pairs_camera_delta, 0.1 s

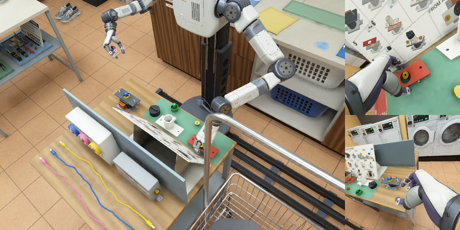R -294 -337 1498, 61 77 20, -65 63 -42, 21, tips 15 22 124, 15 72 125, 6 43 75, -10 40 67, -21 39 60. L 146 140 1294, 7 62 78, 66 -62 43, 63, tips 15 -8 124, 24 -86 125, 6 -86 125, -10 -41 66, -21 -39 60. Base. Camera 1146, -8 -60 -79

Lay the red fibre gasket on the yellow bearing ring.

R: position x=+0 y=+0 z=+0 grip=+1 thumb thumb_x=+0 thumb_y=+0 thumb_z=+0 index index_x=+0 index_y=+0 index_z=+0 middle middle_x=+0 middle_y=+0 middle_z=-1 ring ring_x=+0 ring_y=+0 ring_z=+0 little little_x=+0 little_y=+0 little_z=+0 | L: position x=+1 y=+4 z=+6 grip=+1 thumb thumb_x=+0 thumb_y=+0 thumb_z=+0 index index_x=+0 index_y=+0 index_z=+0 middle middle_x=+0 middle_y=+0 middle_z=+0 ring ring_x=+0 ring_y=+0 ring_z=+0 little little_x=+0 little_y=+0 little_z=+0
